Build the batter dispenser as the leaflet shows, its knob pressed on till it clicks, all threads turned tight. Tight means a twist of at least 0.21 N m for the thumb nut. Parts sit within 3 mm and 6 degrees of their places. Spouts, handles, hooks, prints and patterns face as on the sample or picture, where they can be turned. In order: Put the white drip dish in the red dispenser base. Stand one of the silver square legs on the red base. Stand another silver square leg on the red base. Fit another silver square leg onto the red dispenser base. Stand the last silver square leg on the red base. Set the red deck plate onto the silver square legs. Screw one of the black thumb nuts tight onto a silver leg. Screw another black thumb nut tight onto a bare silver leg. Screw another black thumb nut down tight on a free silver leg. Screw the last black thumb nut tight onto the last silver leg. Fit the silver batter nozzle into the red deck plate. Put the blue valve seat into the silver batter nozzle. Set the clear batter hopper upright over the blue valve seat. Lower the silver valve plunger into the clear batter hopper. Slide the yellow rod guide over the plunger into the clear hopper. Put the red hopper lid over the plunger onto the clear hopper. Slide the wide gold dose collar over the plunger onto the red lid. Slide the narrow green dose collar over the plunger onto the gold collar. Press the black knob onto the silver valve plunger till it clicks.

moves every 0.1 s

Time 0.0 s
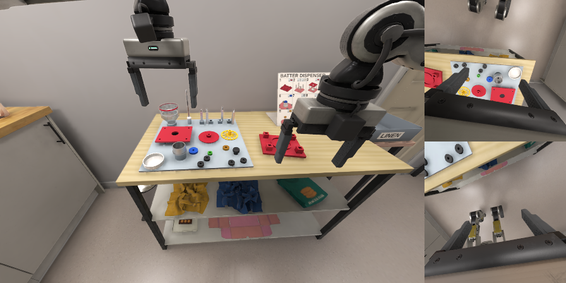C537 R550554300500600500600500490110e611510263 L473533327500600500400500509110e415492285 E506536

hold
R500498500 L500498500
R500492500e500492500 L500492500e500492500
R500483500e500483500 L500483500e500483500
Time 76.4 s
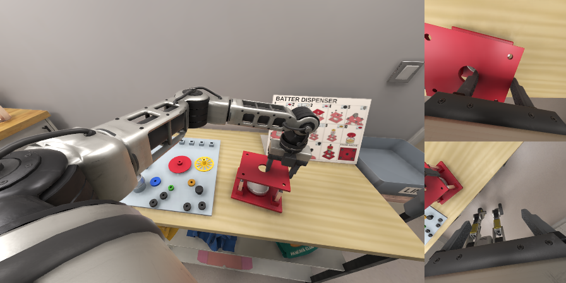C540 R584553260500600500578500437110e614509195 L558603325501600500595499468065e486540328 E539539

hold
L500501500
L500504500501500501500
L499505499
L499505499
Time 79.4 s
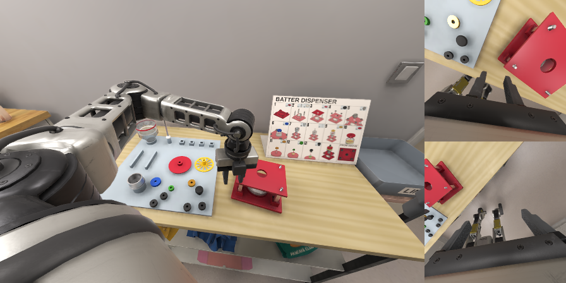C540 R584553260500600500578500437110e615509195 L513600314501600500599499514038e446538333 E539539

L452511488500486501500
L455519489500487500500
L459527490500488500500
L468535492499490501500
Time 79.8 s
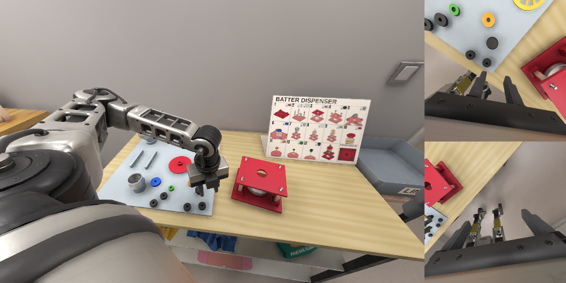C540 R584553260500600500578500437110e615509195 L494609310501600500595499533038e427540327 E539539

L479540495499494501500
L489534498500497500500
L496521499
L499511499
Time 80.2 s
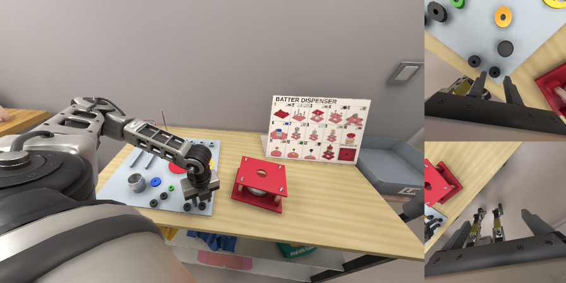C540 R584553260500600500578500437110e615509195 L490622309501600500593500537038e423544325 E539539

L500505500
L500502500
L500501500
hold
hold
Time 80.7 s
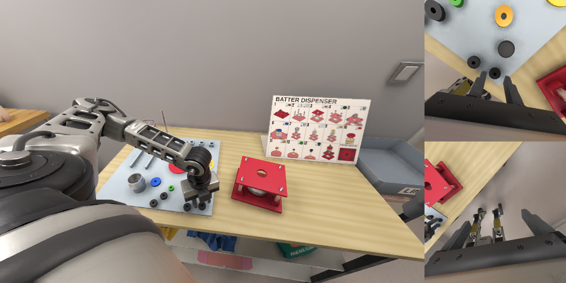C540 R584553260500600500578500437110e615509195 L490623308500600500593500537038e423545325 E539539

hold
hold
L500505500
L500510500
L499514499e504502502
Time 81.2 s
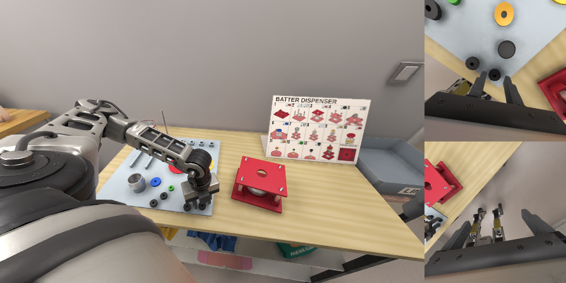C540 R584553260500600500578500437110e615509195 L490626308500600500593500536038e424546325 E539539

L499515500
L500510501
L500505499
hold
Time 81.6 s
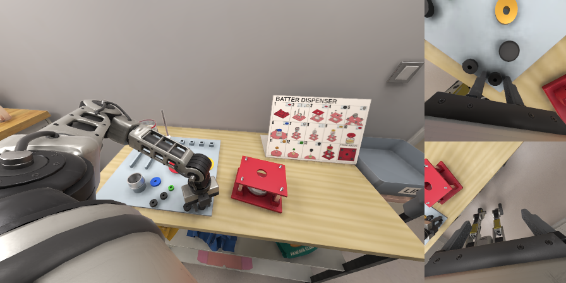C540 R584553260500600500578500437110e615509195 L490630308500600500593500537038e425547326 E539539

hold
L500500501500499500477
hold
L500500500500500500500
hold
L500499500
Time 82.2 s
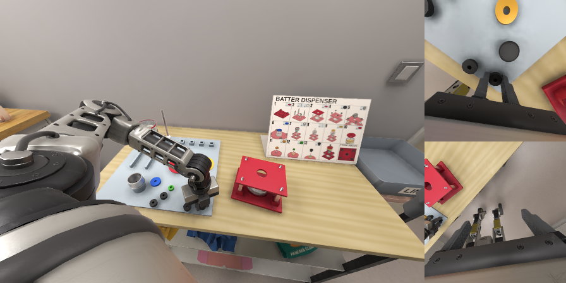C540 R584553260500600500578500437110e615509195 L490630309500600500593500537026e425547326 E539539

L500492500
L501483500
L505471501500498500500
L511461504500496500500
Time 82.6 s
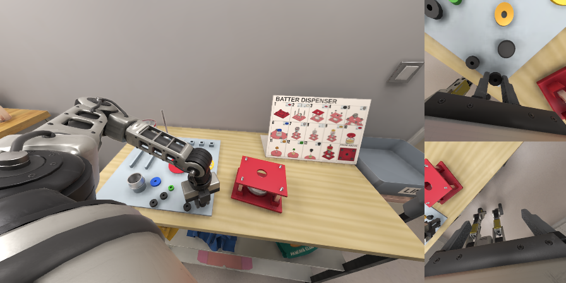C540 R584553260500600500578500437110e615509195 L491622309501600500592499538026e424544326 E539539

L519459507500494501500
L528462510500491501500
L535467512500489500500e530489514
L539473513500487500500e537492513
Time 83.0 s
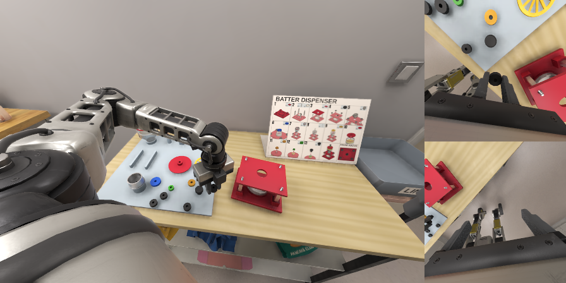C540 R584553260500600500578500437110e615509195 L502605313500600500587500550026e433540330 E539539

L542478515500486500500e539496511
L544482515500485500500e541495509
L546486516500485499500
L547488516500485499500
